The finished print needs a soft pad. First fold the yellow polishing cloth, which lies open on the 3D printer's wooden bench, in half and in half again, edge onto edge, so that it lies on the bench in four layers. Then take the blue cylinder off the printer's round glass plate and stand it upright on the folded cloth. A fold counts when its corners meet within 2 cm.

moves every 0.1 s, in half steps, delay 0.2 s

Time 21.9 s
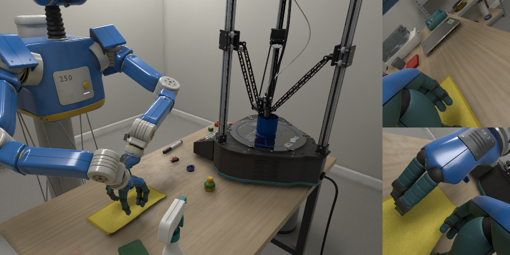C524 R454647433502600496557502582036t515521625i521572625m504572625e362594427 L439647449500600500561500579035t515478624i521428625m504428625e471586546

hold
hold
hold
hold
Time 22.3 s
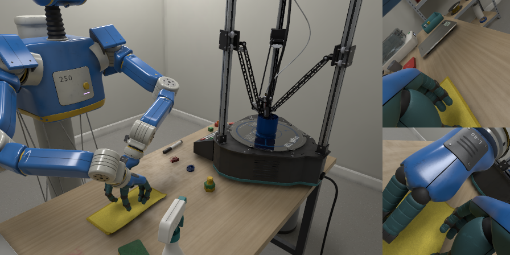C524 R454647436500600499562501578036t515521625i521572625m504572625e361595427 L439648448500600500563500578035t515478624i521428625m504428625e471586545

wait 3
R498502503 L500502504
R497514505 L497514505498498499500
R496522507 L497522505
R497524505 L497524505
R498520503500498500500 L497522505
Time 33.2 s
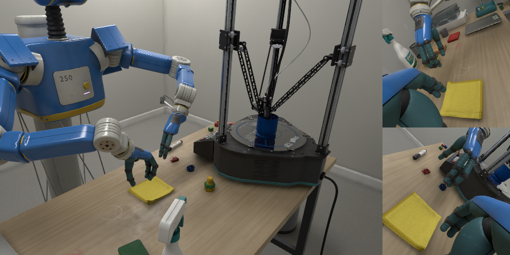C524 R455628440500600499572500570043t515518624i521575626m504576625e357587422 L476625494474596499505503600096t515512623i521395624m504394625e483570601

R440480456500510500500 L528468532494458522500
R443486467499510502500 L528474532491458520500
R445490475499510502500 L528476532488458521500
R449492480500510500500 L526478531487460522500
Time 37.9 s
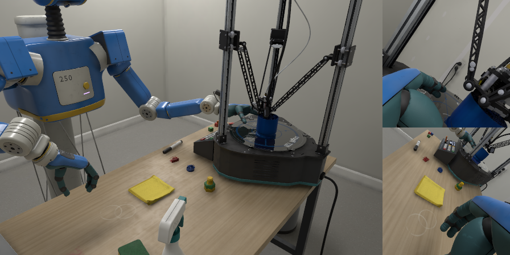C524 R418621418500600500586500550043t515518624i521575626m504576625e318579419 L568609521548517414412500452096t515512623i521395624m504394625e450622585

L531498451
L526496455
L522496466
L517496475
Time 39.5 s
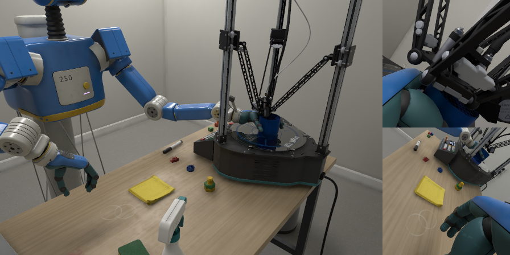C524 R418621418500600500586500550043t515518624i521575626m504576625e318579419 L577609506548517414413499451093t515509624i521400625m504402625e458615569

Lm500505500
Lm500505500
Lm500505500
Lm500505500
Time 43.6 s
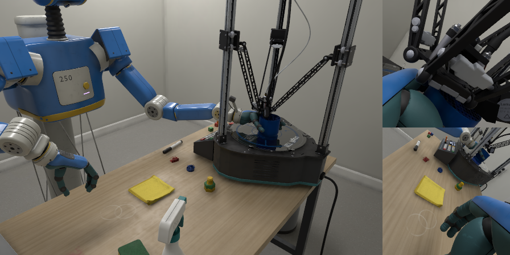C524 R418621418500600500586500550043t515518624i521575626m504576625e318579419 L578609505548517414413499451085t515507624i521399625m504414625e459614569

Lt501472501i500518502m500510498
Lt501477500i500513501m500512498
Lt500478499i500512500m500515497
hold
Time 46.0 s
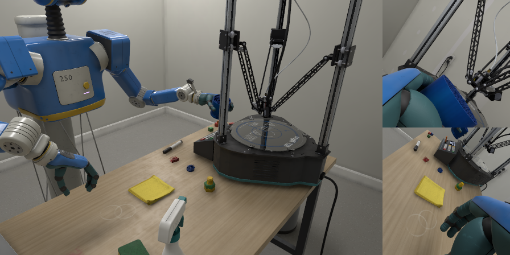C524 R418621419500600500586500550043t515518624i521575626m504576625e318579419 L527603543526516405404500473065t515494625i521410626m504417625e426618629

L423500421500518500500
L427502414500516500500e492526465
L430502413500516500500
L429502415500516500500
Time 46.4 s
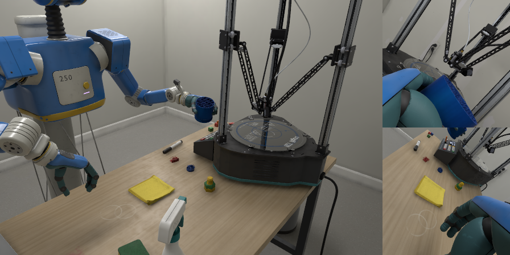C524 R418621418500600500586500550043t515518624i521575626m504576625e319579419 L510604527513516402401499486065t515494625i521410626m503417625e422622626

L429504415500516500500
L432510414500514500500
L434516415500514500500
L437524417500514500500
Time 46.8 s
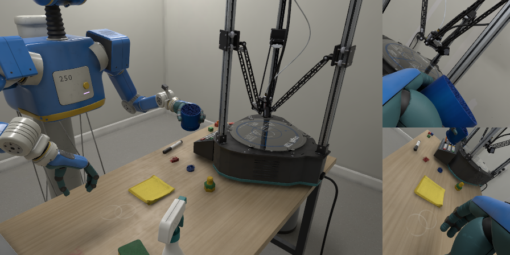C524 R418621418500600500586500550043t515518624i521575626m504576625e319579419 L494606508503516401400499497065t515494625i521410626m503417625e419628615

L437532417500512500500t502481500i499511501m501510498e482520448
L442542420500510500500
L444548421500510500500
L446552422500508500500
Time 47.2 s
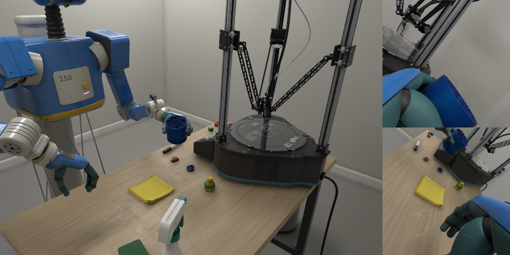C524 R418621418500600500586500550043t515518624i521575626m504576625e319579419 L481613490494516401400499506065t515494625i521410626m504417625e414633604

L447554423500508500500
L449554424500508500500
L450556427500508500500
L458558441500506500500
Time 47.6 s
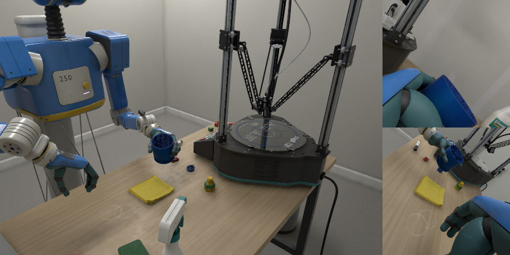C524 R418621418500600500586500550043t515518624i521575626m504576625e319579419 L470625473488516402401500512065t515494625i521409626m504417625e407635592

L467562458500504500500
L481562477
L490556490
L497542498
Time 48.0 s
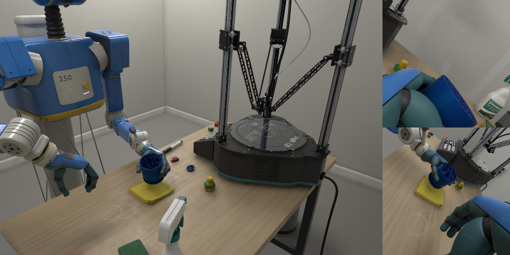C524 R418621418500600500586500550043t515518624i521575626m504576625e319579419 L462638462485516402401500515065t515494625i521409626m504417625e404636585

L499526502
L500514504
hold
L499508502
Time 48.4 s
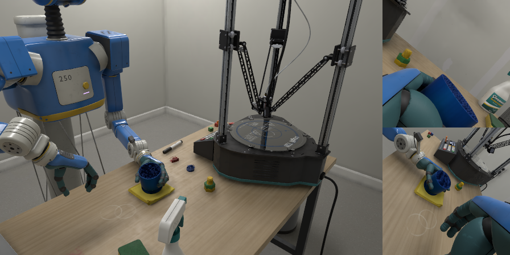C524 R418621418500600500586500550043t515518624i521575626m504576625e319579419 L462644462485515402401500515065t517494625i521409626m505417625e404636584

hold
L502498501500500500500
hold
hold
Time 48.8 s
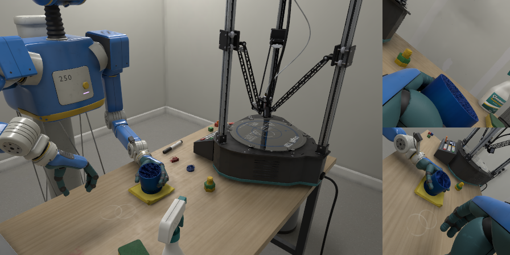C524 R418621418500600500586500550043t515518624i521575626m504576625e319579419 L462644462485514402401501515065t517494625i521409626m505417625e404636584

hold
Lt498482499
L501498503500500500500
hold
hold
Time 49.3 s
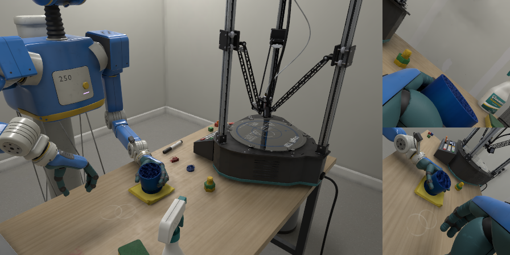C524 R418621418500600500586500550043t515518624i521575626m504576625e319579419 L462644462485514402401501515065t517493625i521409626m504417625e404636584

hold
Lt499486500i499510501m500508498
Lt500494501i500504501m500503500
Lt500501500i500499500m500499500
Lt500502500i500498500m500497500
Lt500503500i500496500m500495500
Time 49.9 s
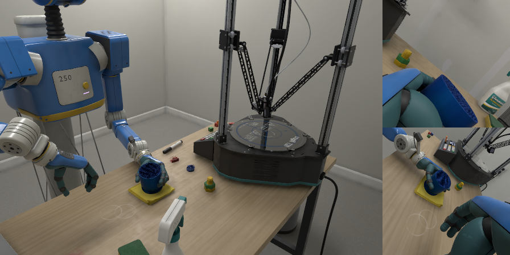C524 R418621418500600500586500550043t515518624i521575626m504576625e319579419 L462644462485514402401501515067t516495625i521408626m504417626e404636584

L499498502t499513500i500491500m500481500
Lt499517498i500490499m500475499
Lt499517496i501492498m500482499
Lt500509497i501493498m500493499
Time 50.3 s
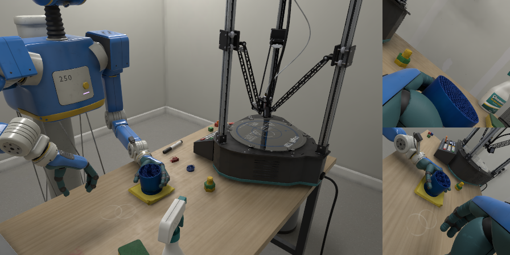C524 R418621418500600500586500550043t515518624i521575626m504576625e319579419 L462644462485515402401501515093t516507624i521398625m504400626e404636584

Lt500501500
Li500494497m500501500
Li500499499
Lt500498501i500501500
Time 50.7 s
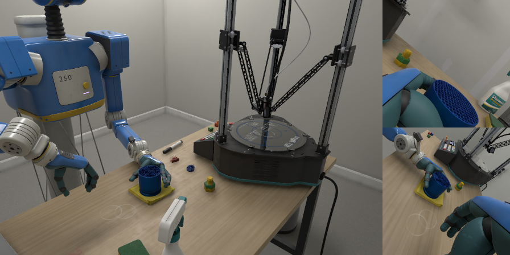C524 R418621418500600500586500550043t515518624i521575626m504576625e319579419 L462644462485515402401501515096t515514622i521393624m504393625e404636584

hold
hold
Li500496499
hold
Li500495498
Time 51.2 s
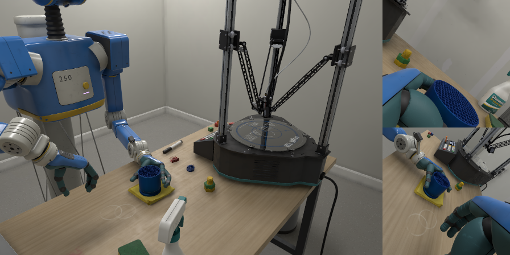C524 R418621418500600500586500550043t515518624i521575626m504576625e319579419 L462644462485515402401501515096t515513623i521397625m504393625e404636584

Lt500499500i500497499
Li500499499
L501498503i500499500
L503500518502500501500
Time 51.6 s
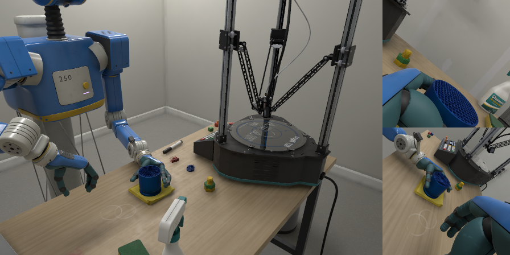C524 R418621418500600500586500550043t515518624i521575626m504576625e319579419 L462644462485515402401501515096t516512623i521394624m504393625e404636584

L507504536503500502500
L510500554
L510490566
L510480571
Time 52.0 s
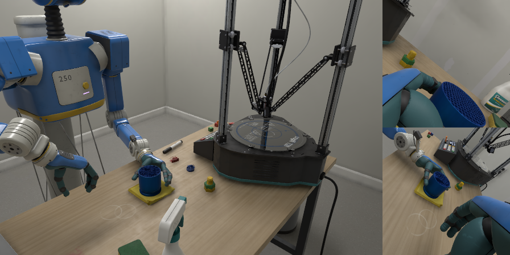C524 R418621418500600500586500550043t515518624i521575626m504576625e319579419 L463645468485516402401499515096t515512623i521394624m504393625e405636590

L511472573
L511458573
L508442570
L506438561
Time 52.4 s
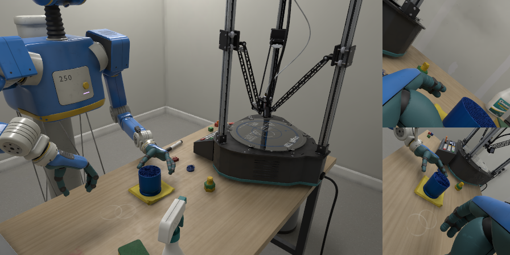C524 R418621418500600500586500550043t515518624i521575626m504576625e319579419 L466639483485516402401499515096t515512623i521394624m504393625e407633605

L506442554
L505454542
L504466533
L501480519
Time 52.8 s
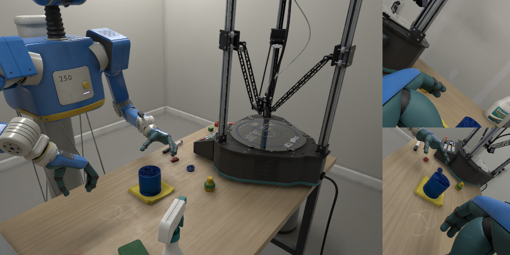C524 R418621418500600500586500550043t515518624i521575626m504576625e319579419 L467628495485516402401500515096t515512623i521394624m504393625e408629616

hold
hold
hold
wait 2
L500498500
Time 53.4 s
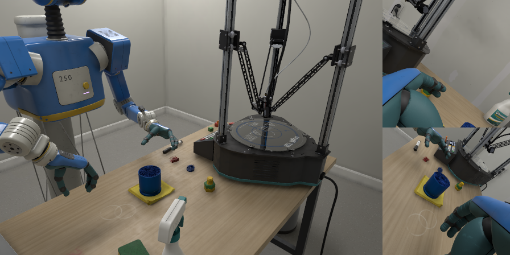C524 R418621418500600500586500550043t515518624i521575626m504576625e319579419 L467626497485516402401499515096t515512623i521394624m504393625e408628618

hold
hold
hold
hold
hold
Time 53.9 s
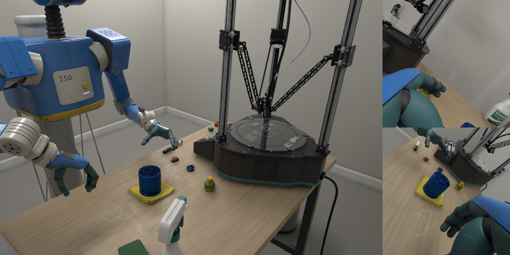C524 R418621418500600500586500550043t515518624i521575626m504576625e319579419 L467626496485516402401500515096t515512623i521394624m504393625e408628618

hold
hold
hold
hold
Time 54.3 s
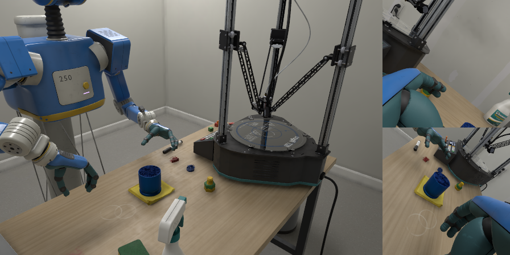C524 R418621418500600500586500550043t515518624i521575626m504576625e319579419 L467626496485516402401499515096t515512623i521394624m504393625e408628618

hold
hold
hold
hold
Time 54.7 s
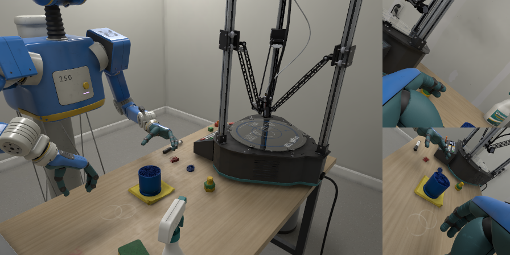C524 R418621418500600500586500550043t515518624i521575626m504576625e319579419 L467626496485516402401499515096t515512623i521394624m504393625e408628618

done
